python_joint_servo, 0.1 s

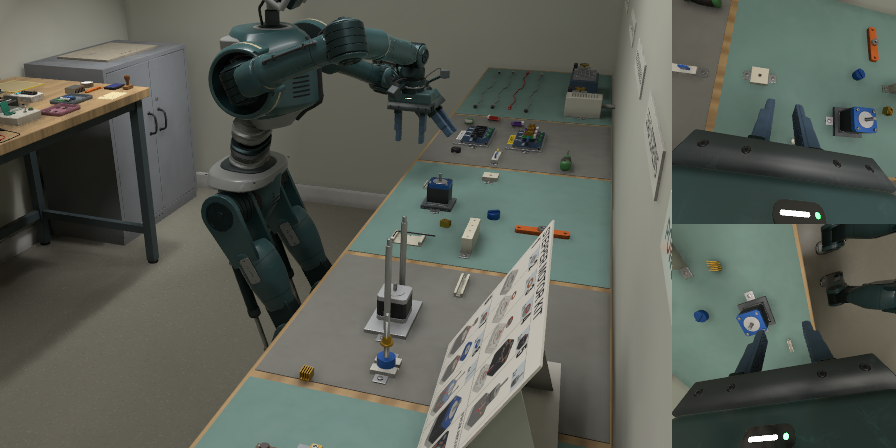R joints 114 16 -109 101 -68 75 172, 408 -14 182, 0 0 -100, -100 7 0, 50. L joints 48 54 -51 132 -143 85 57, 473 198 148, 67 -6 -74, -10 -100 0, 26. Torso joints 419. Base. Camera 820 -1769 714, -30 87 -40, 94 33 0
right.servo_j([1.996, 0.275, -1.904, 1.755, -1.195, 1.306, 3.000])
right.gripper.move(0.050)
left.servo_j([0.831, 0.938, -0.893, 2.297, -2.495, 1.482, 1.002])
left.gripper.move(0.026)
torso.move(0.419)
base.move(0.000, 0.000, 0.000)

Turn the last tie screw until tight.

finish()
